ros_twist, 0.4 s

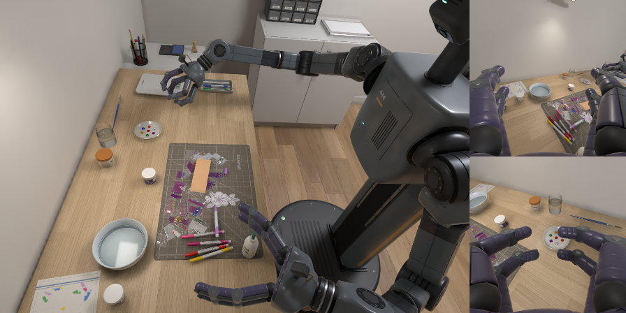R 771 -331 168, 71 42 -56, 48 -88 -5, 41, tips 22 -35 160, 22 25 156, -22 26 156, -22 -25 156. L 576 342 303, 87 -49 -7, -48 -87 10, 151, tips 22 88 176, 22 -88 176, -22 -88 176, -22 88 176. Camera 623 567 834, -11 -66 -74, -99 6 10

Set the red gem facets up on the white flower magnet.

right_twist: {linear: {x: 0.137, y: 0.028, z: -0.097}, angular: {x: -0.22, y: 0.28, z: 0.02}}
right_gripper: {position: 0.025}
right_thumb: {thumb_x: 0.000, thumb_y: 0.018, thumb_z: -0.001}
right_index: {index_x: 0.000, index_y: -0.009, index_z: 0.001}
right_middle: {middle_x: 0.000, middle_y: -0.011, middle_z: 0.000}
right_ring: {ring_x: 0.000, ring_y: 0.009, ring_z: 0.001}
left_twist: {linear: {x: 0.000, y: 0.000, z: 0.000}, angular: {x: 0.00, y: 0.00, z: 0.00}}
left_gripper: {position: 0.151}
left_thumb: {thumb_x: 0.000, thumb_y: 0.000, thumb_z: 0.000}
left_index: {index_x: 0.000, index_y: 0.000, index_z: 0.000}
left_middle: {middle_x: 0.000, middle_y: 0.000, middle_z: 0.000}
left_ring: {ring_x: 0.000, ring_y: 0.000, ring_z: 0.000}
